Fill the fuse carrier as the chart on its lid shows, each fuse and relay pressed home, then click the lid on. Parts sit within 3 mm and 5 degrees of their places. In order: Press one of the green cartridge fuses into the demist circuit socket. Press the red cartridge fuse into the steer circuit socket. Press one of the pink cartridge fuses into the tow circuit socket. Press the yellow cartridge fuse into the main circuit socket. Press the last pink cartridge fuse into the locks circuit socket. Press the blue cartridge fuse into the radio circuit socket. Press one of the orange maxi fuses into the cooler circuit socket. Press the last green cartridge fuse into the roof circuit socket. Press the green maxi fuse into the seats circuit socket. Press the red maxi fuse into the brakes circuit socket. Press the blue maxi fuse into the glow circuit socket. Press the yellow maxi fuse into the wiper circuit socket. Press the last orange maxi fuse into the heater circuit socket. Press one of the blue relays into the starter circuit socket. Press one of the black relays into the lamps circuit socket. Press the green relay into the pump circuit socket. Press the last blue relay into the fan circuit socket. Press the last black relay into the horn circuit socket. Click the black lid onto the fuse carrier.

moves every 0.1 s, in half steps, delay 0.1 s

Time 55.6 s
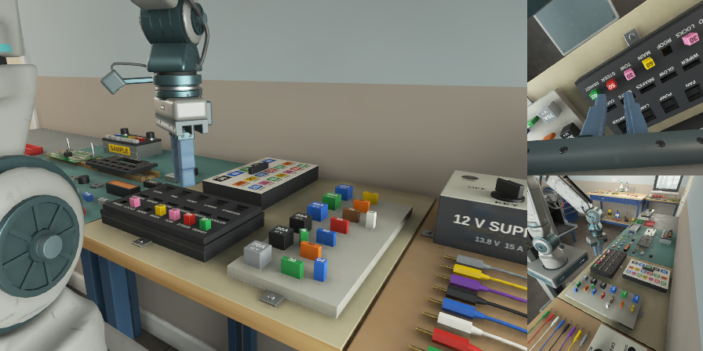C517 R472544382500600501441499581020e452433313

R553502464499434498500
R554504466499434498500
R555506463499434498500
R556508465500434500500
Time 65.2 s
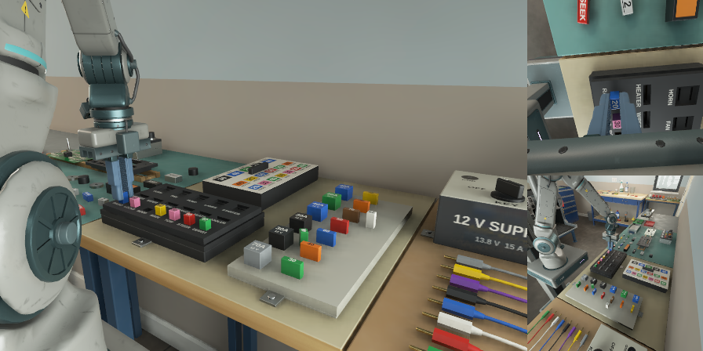C517 R435559406501600500556500583010e447440343

R502522499
R503524498
R502526499
hold
hold
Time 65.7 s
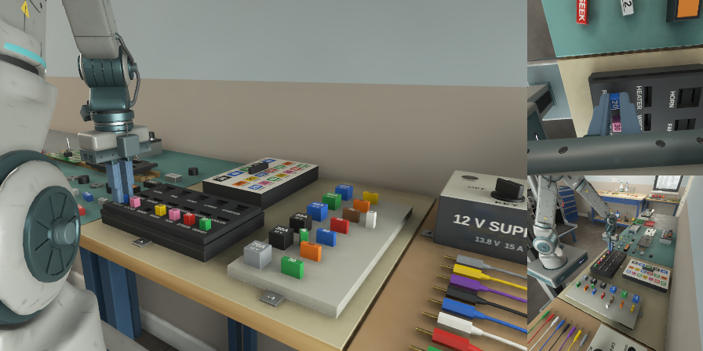C517 R435559406501600500556500583010e447441344

R502516499500500500500
R502506499
R502500499
R502498499
hold
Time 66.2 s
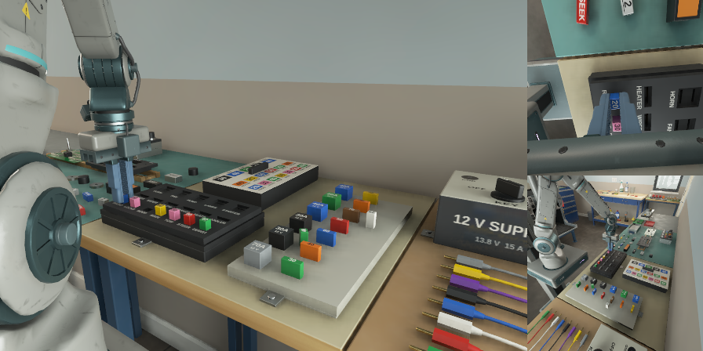C517 R435559406500600500556500583010e447441343

R502496499
hold
hold
R502498499500500500510
R502498499500500500506
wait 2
